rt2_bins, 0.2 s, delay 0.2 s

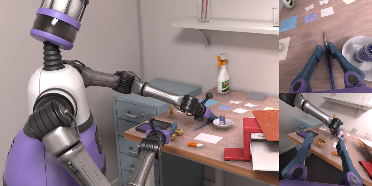R 419 152 123, 35 94 0, 94 -35 0, 71. L 683 455 18, 61 55 -57, 67 -74 0, 15. Camera 249 -1396 769, 5 95 -31, 100 -7 -6

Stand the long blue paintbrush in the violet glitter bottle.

0 128 128 128 128 128 128 74 128 128 128 127 128 128 236
